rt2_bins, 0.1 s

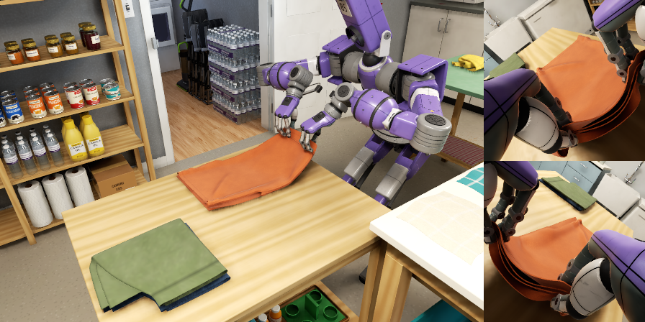R 465 -57 917, 5 10 -99, 96 25 8, 3, tips 16 33 125, 22 50 126, 3 51 125, -13 48 122. L 467 62 918, 5 -11 -99, -96 26 -8, 2, tips 16 -35 126, 22 -51 126, 5 -52 125, -13 -47 122. Base. Camera 1282 977 1590, -43 -74 -51, -85 53 -5

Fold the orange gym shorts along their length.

0 131 128 137 127 130 129 254 128 128 128 128 128 128 128 128 128 128 128 128 131 128 138 128 128 128 255 128 128 128 128 128 128 128 128 128 128 128 128 128 128 128
